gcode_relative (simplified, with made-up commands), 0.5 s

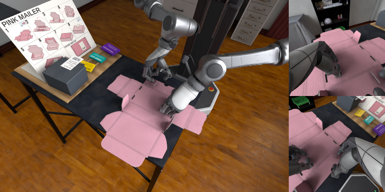R 558 -28 769, 10 47 -88, 36 -84 -40, 24, tips 15 23 122, 17 80 124, 7 47 80, -11 44 71. L 646 44 741, -7 -42 -90, -100 1 7, 2, tips 17 -35 118, 20 -60 119, 7 -46 79, -11 -44 70. Base. Camera 1060 160 1308, -57 -28 -78, -52 85 7

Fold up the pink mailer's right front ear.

T1 G91 G1 X0.0 Y1.4 Z-2.3 A0.5 B0.1 C-0.1 S23.8
T1 M100 (index) 0.0 -1.1 -0.1
T2 G91 G1 X0.0 Y0.0 Z0.0 A0.0 B0.0 C0.0 S10.8
